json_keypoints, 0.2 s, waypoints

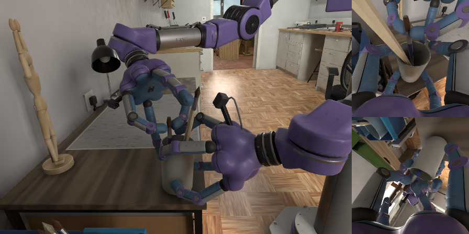R 765 -214 153, 16 76 -63, -98 21 1, 7, tips 0 -14 162, 115 0 178, 0 13 163, -116 0 177. L 754 -203 74, 34 -86 -37, -56 -50 66, 105, tips 0 73 179, 51 0 178, 2 -51 178, -55 2 179. Camera 1024 119 361, -59 -71 -39, -75 66 -6
{"right": {"points": [746.0, -305.5, 228.3, 778.3, -217.2, 152.5, 751.7, -211.4, 152.8], "thumb": [0.0, -13.5, 162.4], "index": [115.3, -0.1, 177.6], "middle": [-0.4, 13.3, 162.8], "ring": [-115.8, 0.3, 177.3]}, "left": {"points": [713.9, -99.7, 118.6, 719.2, -234.8, 114.8, 789.3, -172.0, 32.6], "thumb": [0.0, 73.3, 178.9], "index": [50.5, -0.4, 177.9], "middle": [1.7, -51.3, 178.3], "ring": [-55.0, 1.7, 179.0]}}

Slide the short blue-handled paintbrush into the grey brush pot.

{"right": {"points": [746.4, -306.8, 227.6, 780.7, -218.0, 152.8, 749.8, -211.4, 153.2], "thumb": [0.0, -16.5, 162.4], "index": [116.2, -0.1, 176.7], "middle": [-0.4, 16.3, 162.8], "ring": [-116.3, 0.3, 176.8]}, "left": {"points": [715.1, -99.4, 118.9, 719.7, -233.8, 114.0, 788.9, -173.4, 34.1], "thumb": [0.0, 74.0, 178.9], "index": [48.9, 0.0, 177.2], "middle": [-0.2, -48.1, 177.6], "ring": [-48.8, -0.1, 177.9]}}
